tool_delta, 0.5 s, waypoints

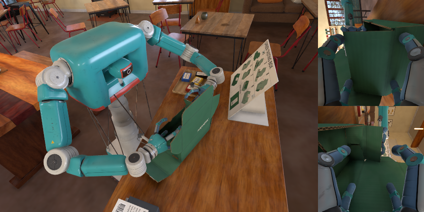R 8 603 505, 65 7 75, 56 -72 -42, 93, tips 0 -53 123, 54 0 123, 0 53 124, -53 0 123. L 131 610 661, -63 29 -72, -40 68 62, 116, tips 0 67 123, 64 0 124, 0 -63 123, -66 0 123. Base. Camera 719, -6 67 74, 100 8 0

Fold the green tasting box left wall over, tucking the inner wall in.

R494493500500501502504t500496499i500500500m500500500r493500499 L493505504500500500485t500492500i492500499m500508500r508500500 B499500500
